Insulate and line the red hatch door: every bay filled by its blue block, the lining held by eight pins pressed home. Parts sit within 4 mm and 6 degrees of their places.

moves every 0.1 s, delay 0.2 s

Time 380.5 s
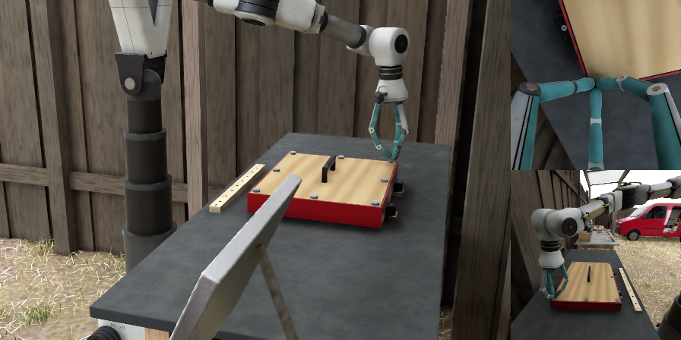C517 R590611640509600500455504589003t500491699i506503698m493504700e500512612

R499525501t500501500i504503503m502499499
R500518501t500505499i500500502m507496498
R499509501t500506498i499500502m509494497
R498500502m508494497e501495496
R498498501
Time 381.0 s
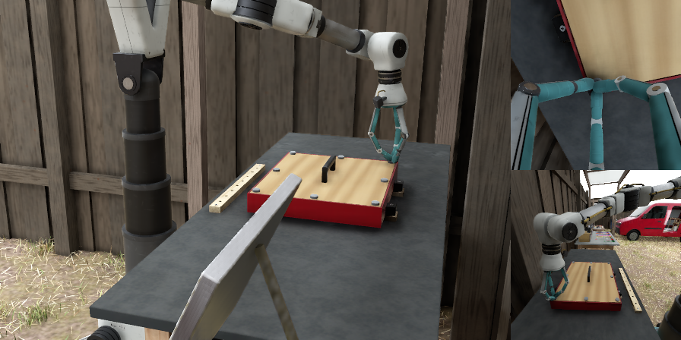C517 R590613640510600500455504589000t500492699i502501694m494505699e500514614

hold
hold
hold
Rt500506498i498500500m509493497
Rt500501500i503503502m501498499
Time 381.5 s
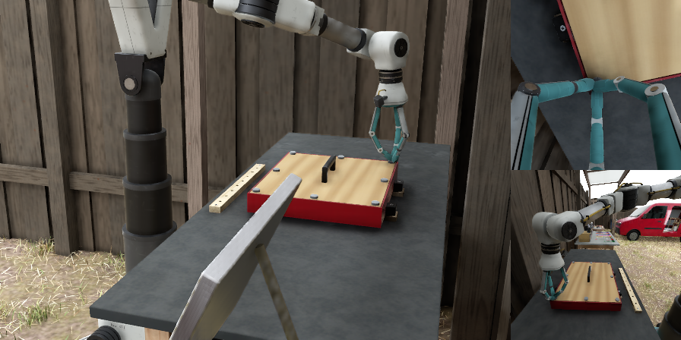C517 R590613640509600500455504589000t500492699i502501696m494505699e500512612

R497495501t500497501i506504503m498500500
R496487500t500485501i517510504m487506501
R492478500t500473501i528517503m476513501
R487471499t500473500i526516501m475514500
R479467497500500501500
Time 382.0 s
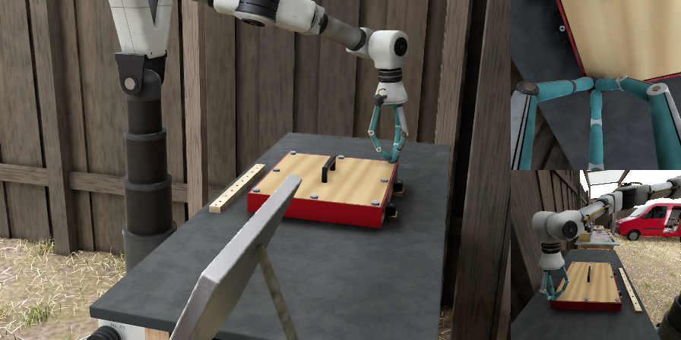C517 R590611640509600500456504589022t500481700i514508700m486509700e500510609

R471467495
R462467493500500502500m498501500e489474457
R455467492500500503500i501500500e485472455
R445466490500500504500e479470451
R436465489500500504500e474470448
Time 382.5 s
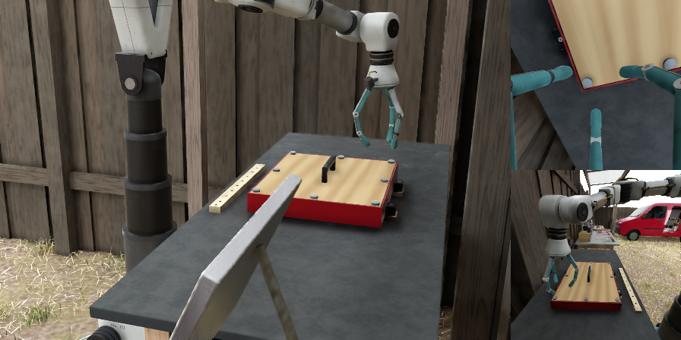C517 R580599638508600500456504589069t500459700i535521700m465520700e496500592

R429462488500500504500
R424461487500500504500
R425462487500500505500e464471453
R429464487
R440470490500500504500
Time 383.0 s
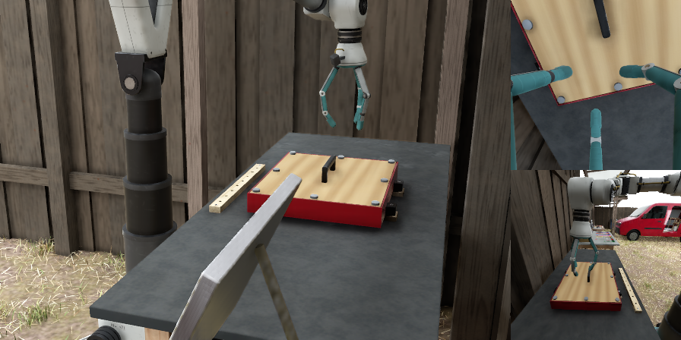C517 R551583632504600500456502590069t500459700i536521700m465520700e484487571

R454477493
R470484496
R484491499
hold
hold
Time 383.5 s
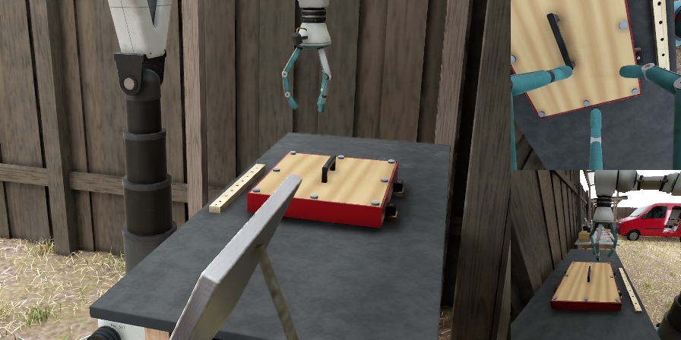C517 R533575629501600500456500590069t500459700i536521700m465520700e474481561

hold
R499499501
hold
hold
hold
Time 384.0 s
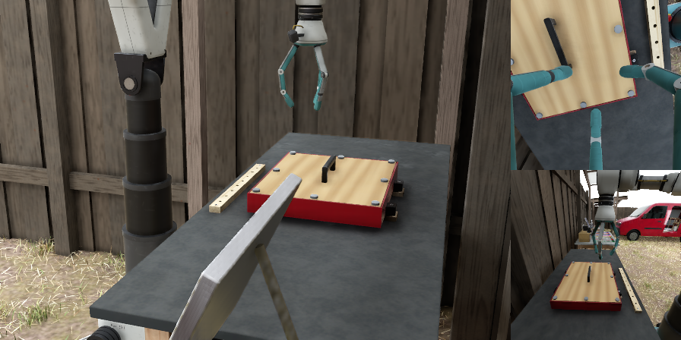C517 R532574629500600500456500590069t500459700i536521700m465520700e474481561

hold
hold
hold
hold
hold
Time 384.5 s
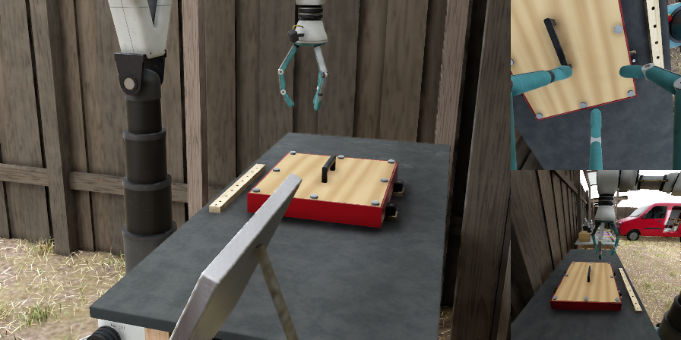C517 R532574629500600500456500590069t500459700i536521700m465520700e474481561

done
